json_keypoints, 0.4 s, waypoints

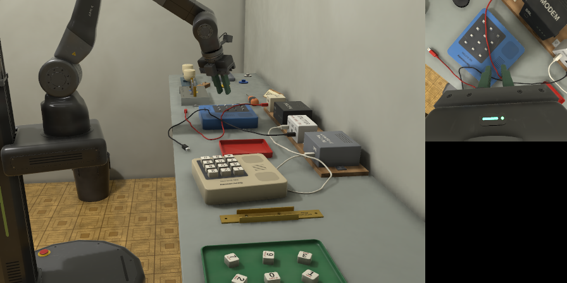R 568 -91 930, 34 16 -93, 58 -81 6, 22. Base. Camera 75 -1427 1242, 30 89 -33, 95 -32 0
{"arm": {"points": [527.7, -111.0, 1041.2, 555.8, -74.2, 928.5, 580.0, -108.2, 931.2]}, "base": [0.0, 0.0, 0.000]}

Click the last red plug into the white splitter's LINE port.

{"arm": {"points": [482.1, 13.1, 1044.9, 494.1, 56.3, 931.6, 529.9, 35.1, 935.1]}}
